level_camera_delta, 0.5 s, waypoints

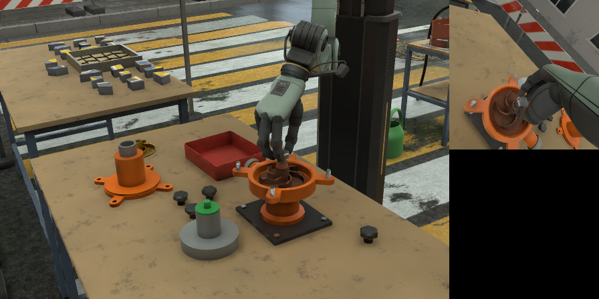R 107 483 1053, 0 100 0, -69 0 -73, 24, tips 19 34 148, 31 77 150, 8 78 149, -14 52 67. Base. Camera 1440, -2 41 91, 100 5 0

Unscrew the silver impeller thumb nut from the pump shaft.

R500500499500501500505t500497500i500503500m500503500r500499500 B500500500
